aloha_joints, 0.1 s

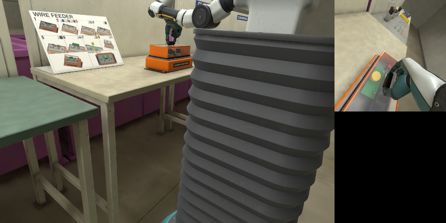R joints 53 7 49 -33 -95 79, 600 -410 1001, 1 0 -100, 2 -100 0, 29, tips 15 17 124, 15 76 125, 6 45 63, -10 43 56, -22 41 51. Torso joints 417. Base. Camera -155 613 1089, 55 -74 -38, -79 -61 6
[0.917, 0.131, 0.850, -0.569, -1.654, 1.377, 0.30, 0.015, 0.017, 0.124, 0.015, 0.076, 0.125, 0.006, 0.045, 0.063, -0.010, 0.043, 0.056, -0.022, 0.041, 0.051, 0.417, 0.000, 0.000, 0.000]

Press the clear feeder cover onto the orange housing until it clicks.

[0.912, 0.131, 0.854, -0.567, -1.657, 1.376, 0.14, 0.017, 0.037, 0.120, 0.017, 0.057, 0.121, 0.006, 0.045, 0.063, -0.010, 0.043, 0.055, -0.021, 0.040, 0.051, 0.417, 0.000, 0.000, 0.000]
